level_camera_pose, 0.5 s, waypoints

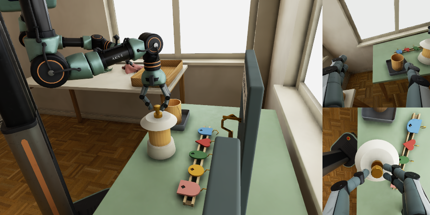R -47 359 737, 0 100 0, 99 0 -14, 31, tips 0 -25 146, 12 23 147, -12 23 147. L -159 254 1164, 91 32 -25, -35 29 -89, 126, tips 0 75 145, 12 -74 147, -12 -74 147. Base. Camera 578, -4 45 89, 100 8 0
R488590434500600500599500486031t500500500i500500500m500500500 L460564541591532475465529411126t500500500i500500500m500500500 B500500500

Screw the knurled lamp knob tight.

R488590434500600500555500584031m500499500
